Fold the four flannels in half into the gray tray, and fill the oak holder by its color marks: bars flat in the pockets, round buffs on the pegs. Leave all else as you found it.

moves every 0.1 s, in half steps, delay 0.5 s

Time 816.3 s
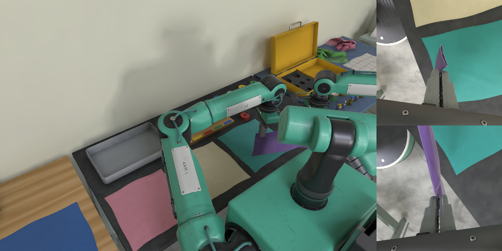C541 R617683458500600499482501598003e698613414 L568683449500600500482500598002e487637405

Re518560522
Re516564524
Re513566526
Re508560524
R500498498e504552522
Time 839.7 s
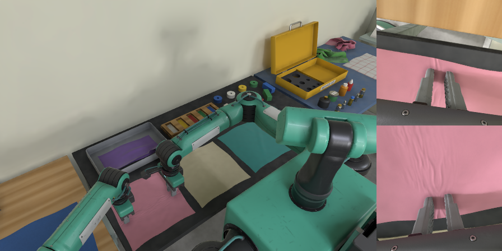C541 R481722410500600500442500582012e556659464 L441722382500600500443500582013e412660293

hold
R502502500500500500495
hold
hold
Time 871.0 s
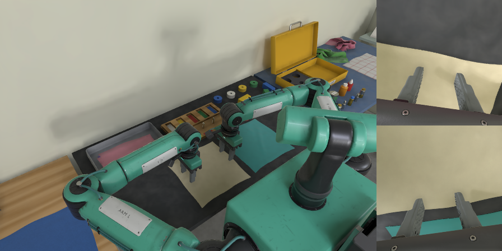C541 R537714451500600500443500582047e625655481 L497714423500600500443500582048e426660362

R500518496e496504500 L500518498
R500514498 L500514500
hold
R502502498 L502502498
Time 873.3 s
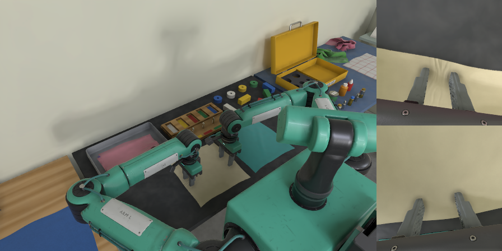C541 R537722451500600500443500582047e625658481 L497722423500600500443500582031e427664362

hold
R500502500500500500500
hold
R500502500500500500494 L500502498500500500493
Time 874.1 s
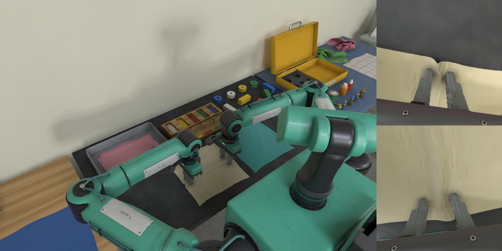C541 R537722450500600500443501582036e625658481 L497722423500600500443500582020e427664362

hold
R500502498500500500500
hold
R500502498500500500494 L500502498500500500497
hold
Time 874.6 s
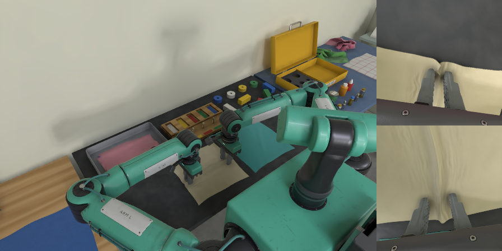C541 R537722450500600500443500582025e624658481 L497722423500600500443500582009e427664362

L500502498500500500503
hold
R500502500500500500494 L500502498500500500495
hold
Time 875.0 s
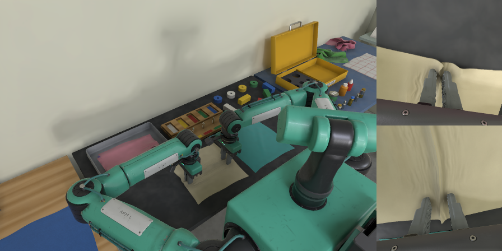C541 R537722450500600500443500582020e624658481 L497722423500600500443500582004e427664362

hold
hold
R500502498500500500495
hold
hold
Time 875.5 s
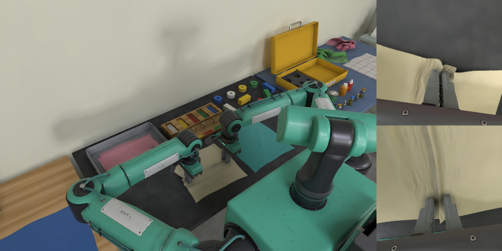C541 R537722450500600500443501582014e624658481 L497722423500600500443500582002e427664363

hold
R500502498500500500497
hold
R502502498500500500504
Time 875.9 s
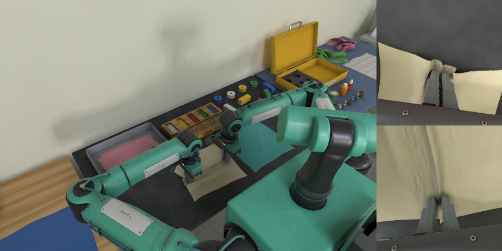C541 R537722450500600500443501582009e624658481 L497722423500600500443500582002e427664363

hold
R500502498500500500495
hold
hold
hold
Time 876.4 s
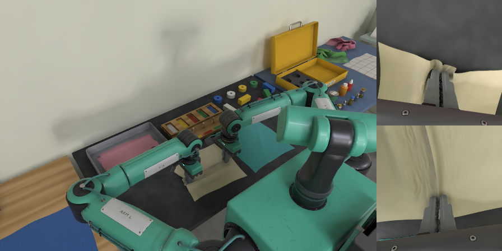C541 R537722451500600500443500582005e624658481 L497722423500600500443500582002e427664363

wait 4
R502490498 L500492498
R502478498500502500500 L500480498500502498500
R502470498 L500470496
R502468498 L500466496
R500466498 L500466498
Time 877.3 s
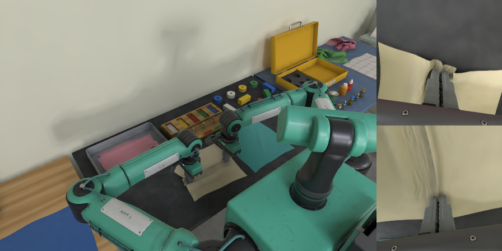C541 R537722451500600500443500582002e624658481 L497722423500600500443500582002e427664363

R500464498 L500464498
R500462498 L500462496
R500460498 L498458496
R498456498 L498456496
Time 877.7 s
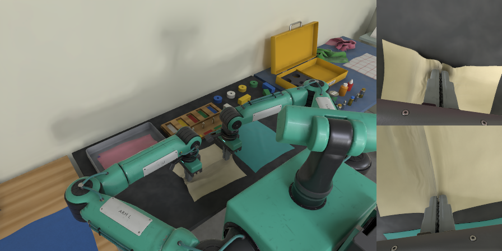C541 R537717450500600500443500582002e625656481 L497717423501600500444500583002e427662362

R498454498e496474500 L496456498
R496454496 L494454498
R494454496 L492454496
R490456496 L490456494
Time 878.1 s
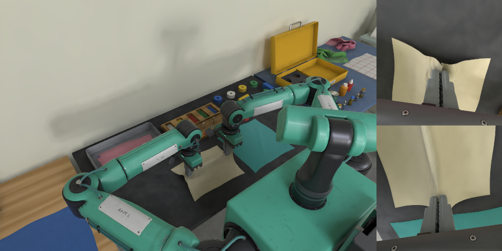C541 R537709450500600499443501582002e625652481 L497709423501600500444500583002e426657362

R486456496 L486456494500500502500
R478456494502500500500 L478456492
R468454493 L468456493
R458456491 L458456491
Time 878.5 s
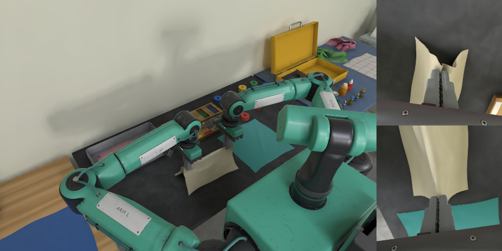C541 R536699450500600499443500582002e624647481 L496699423501600500443500582002e426652362

R454460491 L452460489502500500500
R450466491502500502500e448476495 L450466489
R450474493e448478493 L450474491502500502500
R450480495 L448480495
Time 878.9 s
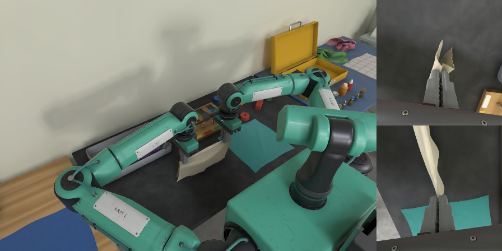C541 R531689450500600500443500582002e618642481 L491689422500600500443500582002e424647359

R450486497502498502500 L448486497
R446490499504498502500 L446490497502500502500e487496468
R442492501504500502500 L442492499502498504500e487496468
R438492501504500502500 L438492499502498504500e489496470
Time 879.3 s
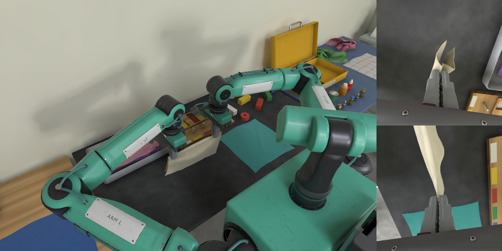C541 R518681448500600501443499582002e607637480 L479682421500600502443498582002e421645351

R436492503504500504500 L436492501504500504500e489504470
R436492505504500504500 L436492505504500504500e491502474
R436494509504498504500 L436492507504500504500
R436494511506498504500 L438492509504500504500
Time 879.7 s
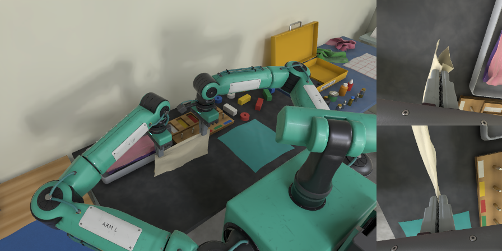C541 R508679448499600502443498582002e595635479 L468680421499600503443497582002e418644344

R440496513506500504500 L442494511504500504500
R444496517506500504500 L444496515506498504500
R446498521506500506500 L446496519506498506500
R450498525506500506500 L452496523506500506500
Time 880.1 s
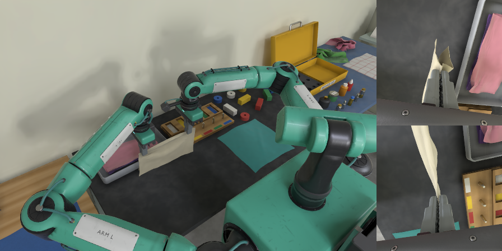C541 R493678450497600504442495581002e583634475 L453678422497600505443494582002e416644337

R457498527506498506500e468496485 L458498525506500504500
R459500529506498506500 L461498527506498504500
R461500529506500506500 L461498527506498506500
R463500531508500504500 L463500529506500506500
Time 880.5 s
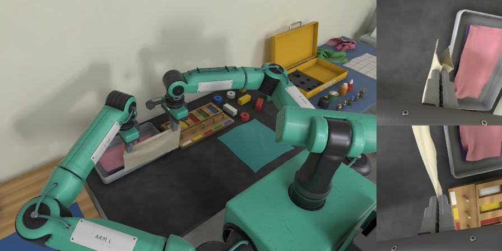C541 R480677453494599508442490581002e573633472 L440678425494599509442489581002e415645335

R463500531508500504500 L463500531506500506500
R463500531506500506500 L463500529506500506500
R465500531506498506500 L465500529508500506500
R467500531508498506500 L467500529508498506500
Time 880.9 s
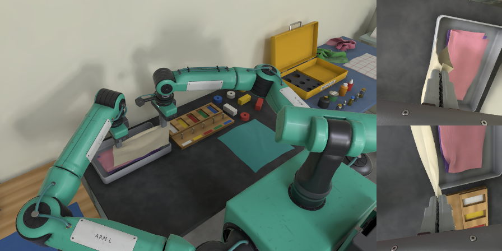C541 R470678459491599512442485580002e567633468 L430678431491599513442484580002e415645336

R467502531508500506500 L469500529506498506500
R469502531508500506500e474502483 L471500531506500506500
R471502531508500506500e476500482 L471500531508500506500
R473500529506500506500 L473500529508500506500
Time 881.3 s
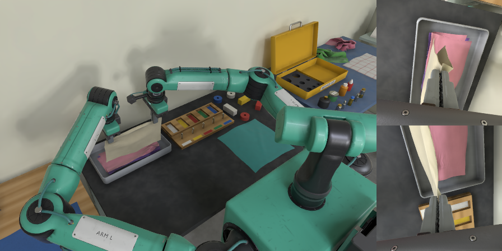C541 R461678466488598517442480579002e561634465 L422679438488598518443479579002e416645338

R475500529506500506500 L475500527506500506500
R477502528506500506500 L477500526506498506500
R479502526506498504500 L479500528506498504500
R479502526506498504500 L481500526506500504500
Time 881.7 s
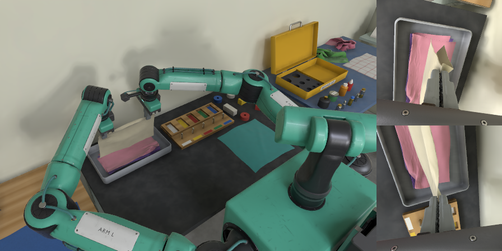C541 R453679473484596522443473578002e555634462 L414679445484596522443473578002e417646341

R480502524506500506500 L482500524506500506500
R484502524506500506500 L482502522506500506500
R488500520506500504500 L486502520506500504500
R494498512 L494500512
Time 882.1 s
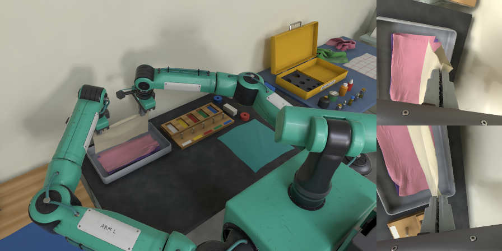C541 R447680480481595526443468576002e551636459 L408680451481595526444468576002e418646345

hold
hold
hold
hold
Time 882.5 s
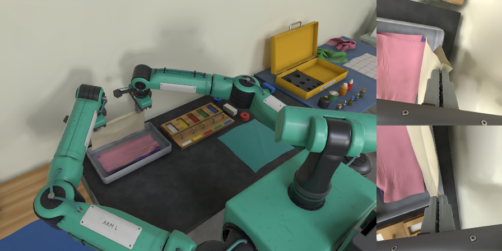C541 R443681485478593529444463575002e548637456 L404681456478593530445463575002e419647348

hold
R504498500 L504496502
L506496502
R506498500
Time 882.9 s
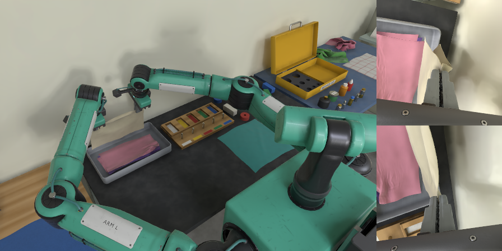C541 R443681486478593530444463574002e547637456 L404681457478593531445462574002e419647348

hold
hold
hold
hold
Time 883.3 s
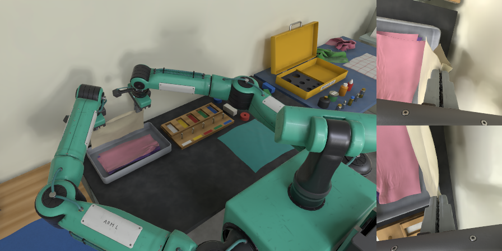C541 R443681486478593530444463574002e547637456 L404681457478593530445462575002e419647348

hold
hold
hold
hold
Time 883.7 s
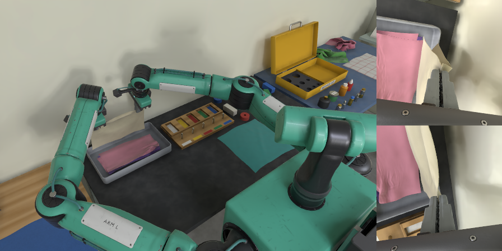C541 R443681486478593530444463574002e548637456 L404681457478593530445462575002e419647348

hold
hold
hold
hold
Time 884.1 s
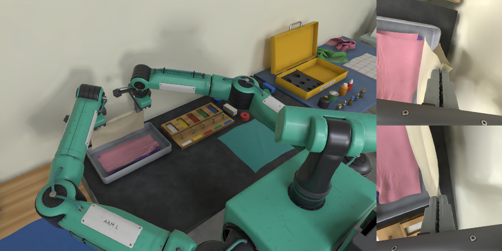C541 R443681486478593530444463574002e548637456 L404681457478593530445462574002e419647348

hold
hold
hold
R498500506 L498500506
R494502512 L492502512
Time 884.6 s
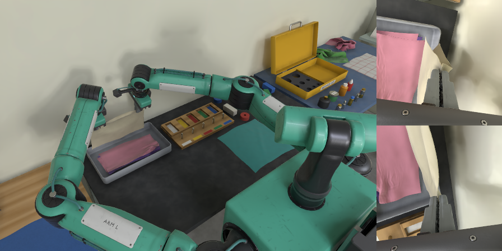C541 R443681486478593530444463574002e548637456 L404681457478593530445462574002e419647348

R492506514 L490504514
R492508514 L492506514
R494510512 L494510512
R496514508 L496514510
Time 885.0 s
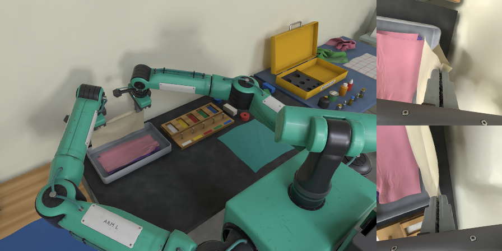C541 R443681486478593530444463574002e547638456 L404681457478593531445462574002e420647349

R498520506 L498518506
R500524504 L500522504
R504526498 L504526500
R510526492e506510506 L508526492
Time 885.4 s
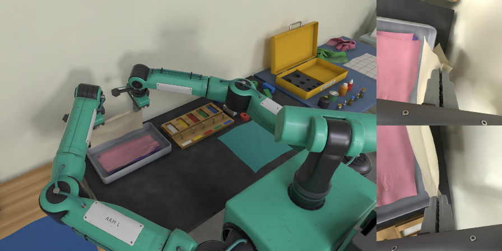C541 R440682489478593530444463574002e544639453 L401683460478593530445463575002e421648352

R516522488 L512524486
R518520482 L516520482
R520520478 L520518478
R522518476 L520518476
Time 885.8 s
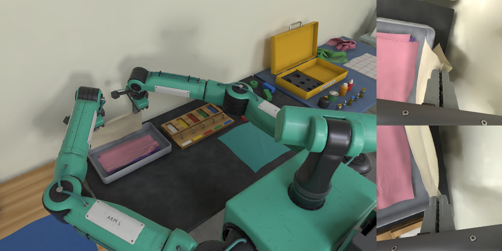C541 R439688491478593530444463574002e543643453 L400688462478593530445462574002e421650353

R524518476 L520518476
R522520476 L522518476
R522520478 L520520476
R520520476 L520520476
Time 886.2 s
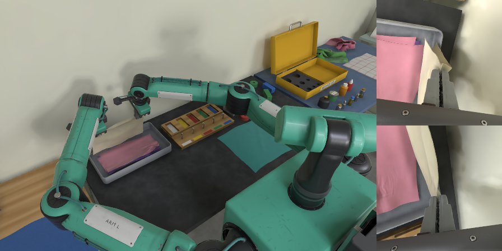C541 R441693488478593530445463574002e547643457 L403693459478593531445462574002e419653348

R520522478 L520520476
R520522476 L520520478
R520520478 L520520478
R520518480e512506508 L520520478
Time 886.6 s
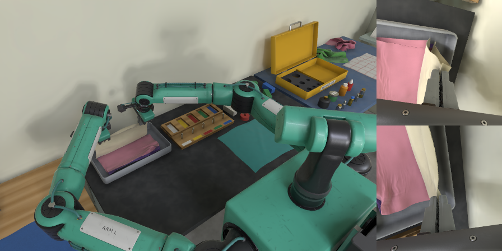C541 R445698482478593530444463574002e552645461 L407698453478593531445462574002e417656343

R520520478e508504506 L518522480
R520520478 L516520480
R518520480 L518518480e498506490
R516518482 L518518480e498502492
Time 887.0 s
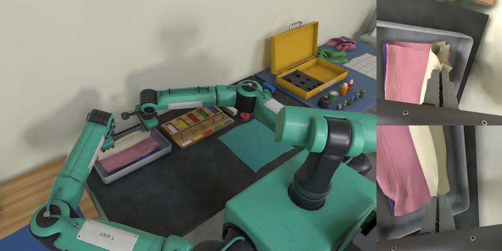C541 R449703477478593530444463574002e555647464 L410703448478593531445462574002e415658338

R516518482 L516518480
R516518482 L516518482
R516514484 L514514486
R516516486 L512514486
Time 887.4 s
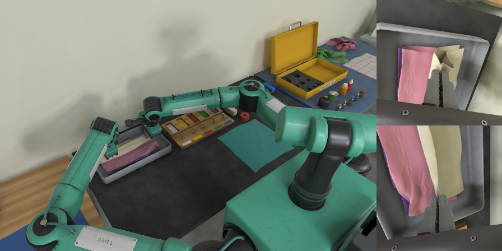C541 R453708473478593530445463574002e558648466 L414708444478593531445462575002e414660334

R514514488 L512512486
R512512488 L512512488
R510510488 L512512488
R510508490 L510510490
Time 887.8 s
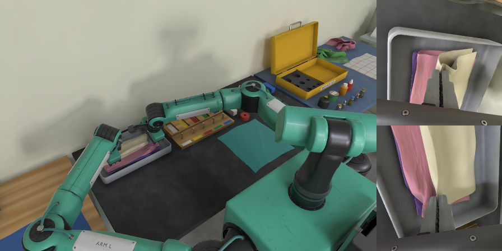C541 R455712469478593530444463574002e560649467 L417712440478593531445462575002e414661331

R508504494 L506504494
R504502498
hold
hold
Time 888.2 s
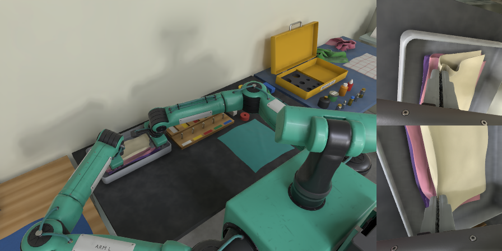C541 R458715466478593530444463574002e561651468 L419716437478593531445462575002e413662328

hold
R504496500500500502524 L502496500500498500524
hold
R502498500500500500500
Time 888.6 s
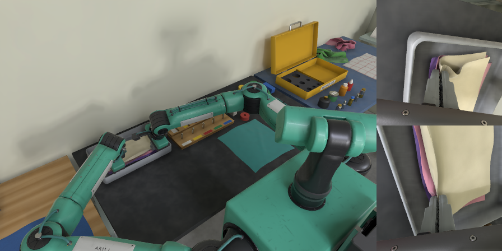C541 R458717465478593530444463574002e561651468 L420717436478593531445462575002e413663328

hold
hold
hold
R504494498 L504494498
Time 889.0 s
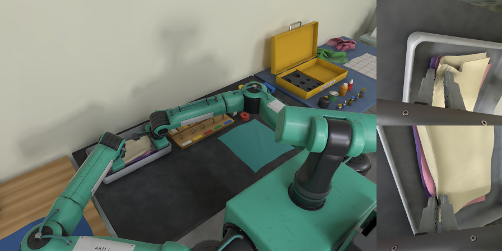C541 R459717465478593530445463574026e562651468 L419717436478593530444463574026e413663328

R508484494498500498500 L508484494496502498500
R510474492496500496500 L510474490
R510466490494500496500 L510466490496500498500
R510462490494500496500 L510462488494500496500
R512458490496500498500e498476498 L512458490494500496500
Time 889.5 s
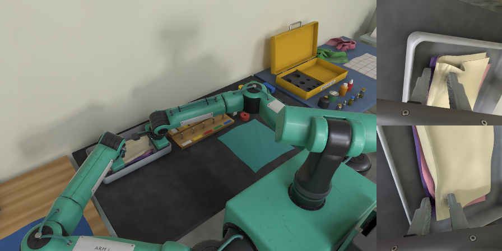C541 R458717465478593530444463574026e561651468 L419717436478593530444463574026e413663328

R512456490496500498500 L510458490494500496500
R510454490496500496500 L510454490496500496500
R508456490494500496500 L510454492496500496500
R508460492494500496500 L508460492494500496500
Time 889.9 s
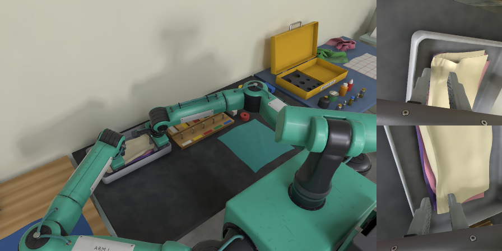C541 R460710463481595526443467576026e562648468 L421710434480594527444467576026e413660328

R508462494496500496500 L508464494494500496500
R506470496496500496500 L506468496496500498500
R504478496496500498500 L504474496496500498500
R504488498 L504488498
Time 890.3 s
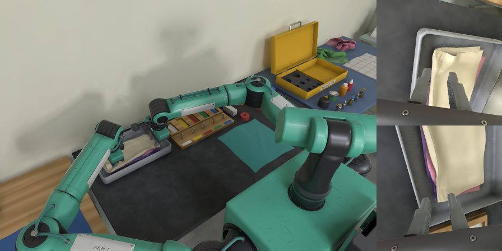C541 R461701461483596523443471577026e562643468 L423701432483596524443471577026e413656328

hold
hold
hold
R518498504500500498500 L516498502
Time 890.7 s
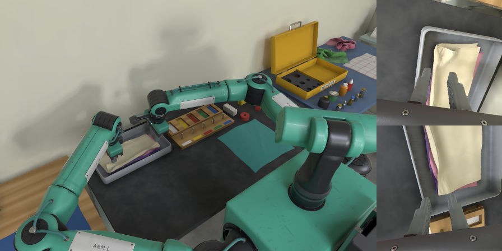C541 R462695460485597520442475578026e562641467 L423695431485597521442475578026e413653329

R532498507498500498500 L532498507
R540498509 L540498511498500500500
R544498509498500500503e532498517 L542498511498500498503
R546498511498500498500e536496517 L546498509498500498500
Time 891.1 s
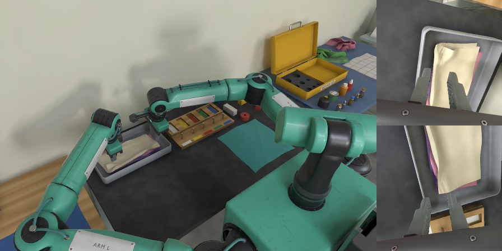C541 R462694460485597520442476578026e562640467 L423694431486597520442476578026e413653330

R548498511 L548498509
R552498511498500498500 L552498511498500498500
R556498513496502498500 L556498513496500498500e511494536
R560500515 L560498515e513494540
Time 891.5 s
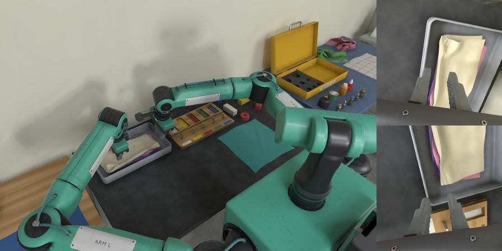C541 R470694462486597518442477578027e569640471 L431694433487597519442477578028e414653334

R562500515498500498503 L562498515498502498503e515498542
R564500515498500496500 L564500515e517498544
R566500515496500496500 L564500517498500498500e519498546
R568500515e558502513 L568500517496500498500
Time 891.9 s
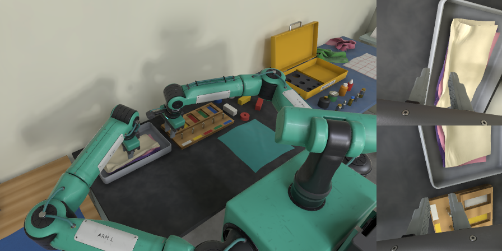C541 R481694464488598517442479579029e579640475 L441694435488598517442479579029e416652340

R570500517498500498500 L570500517496500496500
R572500517496502498500 L572500517
R574506515496502496504 L572504517498502498504
R574504517496500496500 L574504519496502498500
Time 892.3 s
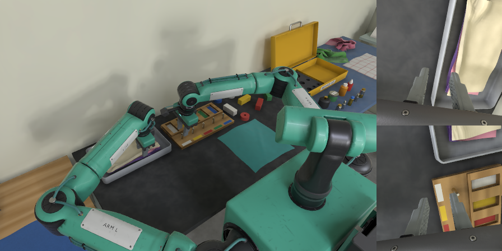C541 R494694468489598515442482579032e592641479 L455695439489598515442481579032e419651349

R574504519 L574504517496500498504
R576504519498500498500e572504499 L576504517496500496500
R576506517496502496503 L576504517
R576506517 L576506519498502498500
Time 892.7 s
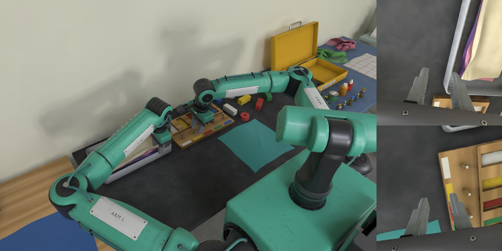C541 R510695471491599513442484580036e607642481 L471695443491599513442484580033e425650359

R576508517496500498500 L574508519498502498503
R574508517496500496500 L574510517498500496500
R574510515498500496503 L574510517498500496500
R572512515498502498500 L572512517496500498500
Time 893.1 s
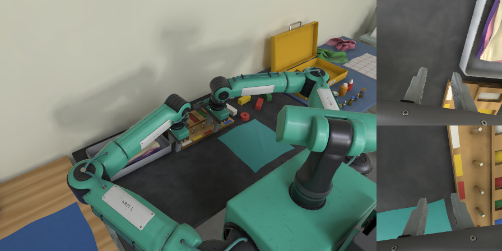C541 R529697476493599510442488581039e624643481 L490697448493599510442488581037e432651371

R572512515496502498500e566506479 L570512517496500498503
R570512517496500496500 L570514515
R566512515498500496500 L568514513498502496500
R566514513 L564514515
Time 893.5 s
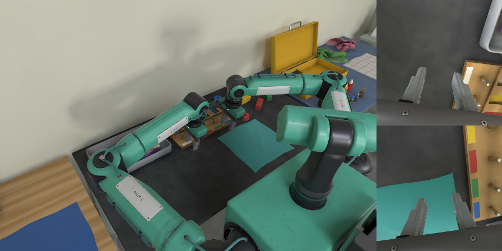C541 R544699480494600508442491581042e640646478 L504699452495600508442490581040e442652382

R564516515498500498504 L564516515498500498500
R562516513496500496500 L562516513498500498500
R560516513 L560516513498500498503
R554516511498502498500 L554516513498500498500
